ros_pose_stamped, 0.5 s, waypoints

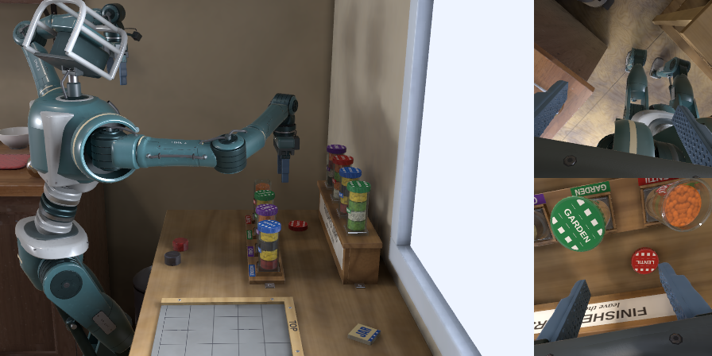R 549 -281 189, 1 1 -100, 42 91 1, 72. L 240 258 414, 0 0 -100, 0 -100 0, 110. Base. Camera -446 -1796 761, 50 81 -31, 85 -52 2
right_pose: {position: {x: 0.5495, y: -0.2813, z: 0.1894}, orientation: {x: 0.213, y: 0.977, z: 0.004, w: 0.003}}
right_gripper: {position: 0.0724}
left_pose: {position: {x: 0.2405, y: 0.2577, z: 0.4139}, orientation: {x: -1.000, y: 0.000, z: -0.001, w: 0.000}}
left_gripper: {position: 0.1100}
base: {forward: 0.0000, left: 0.0000, turn_left: 0.000}

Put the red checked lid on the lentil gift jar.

right_pose: {position: {x: 0.5782, y: -0.2770, z: 0.1773}, orientation: {x: -0.163, y: 0.987, z: 0.004, w: 0.004}}
left_pose: {position: {x: 0.2405, y: 0.2576, z: 0.4139}, orientation: {x: -1.000, y: 0.000, z: 0.000, w: 0.000}}
